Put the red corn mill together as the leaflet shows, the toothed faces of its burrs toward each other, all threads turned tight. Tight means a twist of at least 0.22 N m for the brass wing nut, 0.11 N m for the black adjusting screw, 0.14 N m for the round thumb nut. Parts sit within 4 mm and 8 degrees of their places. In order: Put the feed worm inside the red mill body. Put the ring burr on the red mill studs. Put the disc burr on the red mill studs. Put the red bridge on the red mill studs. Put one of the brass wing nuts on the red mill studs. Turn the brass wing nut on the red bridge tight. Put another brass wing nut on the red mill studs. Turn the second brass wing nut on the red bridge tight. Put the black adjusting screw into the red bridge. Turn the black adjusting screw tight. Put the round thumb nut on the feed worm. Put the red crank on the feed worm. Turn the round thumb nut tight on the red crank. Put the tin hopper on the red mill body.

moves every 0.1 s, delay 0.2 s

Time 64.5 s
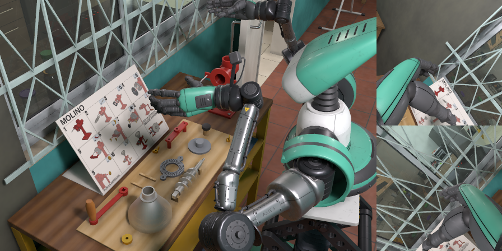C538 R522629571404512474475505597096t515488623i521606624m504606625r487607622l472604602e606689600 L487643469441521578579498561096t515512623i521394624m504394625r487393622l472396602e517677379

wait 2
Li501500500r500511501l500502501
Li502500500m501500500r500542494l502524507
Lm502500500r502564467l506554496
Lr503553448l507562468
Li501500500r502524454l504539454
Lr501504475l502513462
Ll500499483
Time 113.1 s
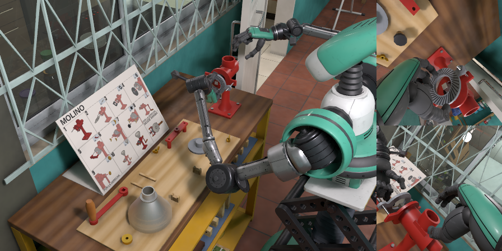C538 R551684602439579497421439496050t515515624i524579625m506580625r490540566l479539559e680685606 L524707575551503586513401496042t515492618i515413620m506457574r490460566l478461559e526723463

L503505508
L507502511
L508499513
L509499514
L508500513t500501501
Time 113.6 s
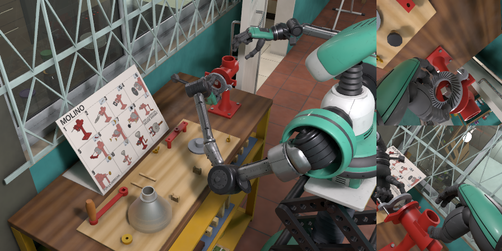C538 R551684602439579497421439496050t515515624i524579625m506580625r490540566l479539559e680685606 L526709579552501586511401494042t515492618i515413619m506456574r490460566l478461559e528724466

L507500512
L505500509
L504500507
L503499504
hold
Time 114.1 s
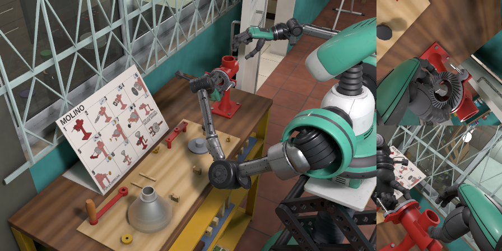C538 R551684602439579497421439496050t515515624i524579625m506580625r490540566l479539559e680685606 L529709584552501586511401494043t515493619i515414619m506456574r490460566l478461559e529724470

hold
hold
L496500492
L491500482e495500483
L486500475
L486499474
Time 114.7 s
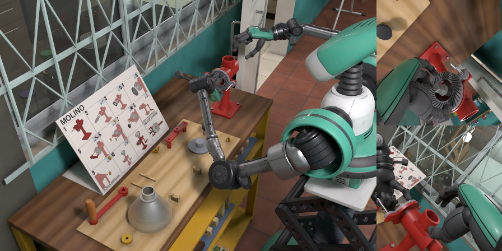C538 R551684602439579497421438496050t515515624i524579625m506580625r490540566l479539559e680685606 L527709580552501586511401494043t515493619i515414619m506456574r490460566l478461559e528724467

L487500478
L491500484
L495499491
hold
hold
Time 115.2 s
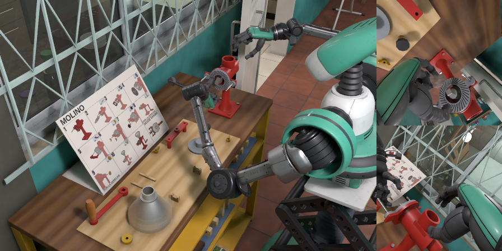C538 R551684602439579497421439496050t515515624i524579625m506580625r490540566l479539559e680685606 L522709572552501586511401494043t515493619i515414619m506456574r490460566l478461559e527725460

L500500500
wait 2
Li500499501m500500501
Lt500504503i502495504m499499512
Lt501511505i505487506m499486535
Lt500516504i505484504m499463547
Lt500514502i506491502m501443538
Lt500508500i505494499m501450517
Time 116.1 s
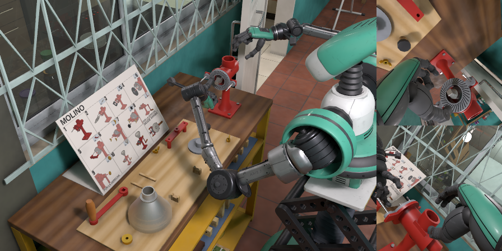C538 R551684602439579497421439496050t515515624i524579625m506580625r490540566l479539559e680685606 L522709572552501586511401494058t516500623i518403625m505452598r490460566l478461559e527725460

Lt500504499
Li501498499m501489499
hold
Lm500498500
hold
